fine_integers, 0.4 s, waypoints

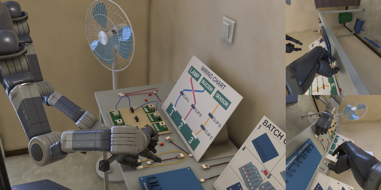R 486 -511 168, 66 -1 -75, 1 100 0, 17, tips 15 24 124, 15 70 126, 7 43 74, -10 41 65, -22 39 59. L 473 -343 12, 82 -1 -57, 1 100 0, 10, tips 15 -29 124, 15 -64 125, 6 -44 74, -10 -40 66, -22 -40 59. Base. Camera 210 -1248 814, 26 84 -48, 96 -30 1
48559,-51054,16773,71,24152,-85,1734,1452,2403,12416,1505,6955,12554,666,4319,7428,-997,4074,6543,-2161,3938,5913,47344,-34346,1163,77,21799,-109,1048,1512,-2860,12431,1533,-6413,12500,614,-4403,7439,-990,-4010,6587,-2152,-3955,5913,0,0,0

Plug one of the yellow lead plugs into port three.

48528,-51093,16671,100,24218,-91,1771,1455,2412,12417,1498,6927,12548,653,4255,7280,-999,4075,6519,-2139,3939,5879,47348,-34311,1004,97,21951,-83,408,1537,-3363,12426,1593,-5856,12571,607,-4402,7429,-997,-4031,6549,-2078,-3948,5750,-14,30,2
